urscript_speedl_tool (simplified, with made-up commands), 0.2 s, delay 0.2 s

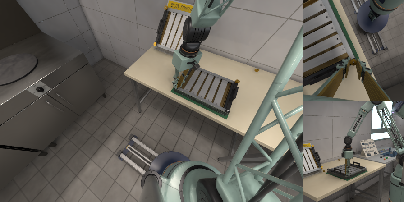R 179 557 467, 0 100 0, -91 0 -41, 25. Base. Camera 634, 0 86 51, 100 0 0

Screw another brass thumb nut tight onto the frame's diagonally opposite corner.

speedl(in_tool([0.000, 0.000, 0.000, 0.00, 0.00, 0.00]), a=5)
rq_move(196)
set_base([0.000, 0.000, 0.00])
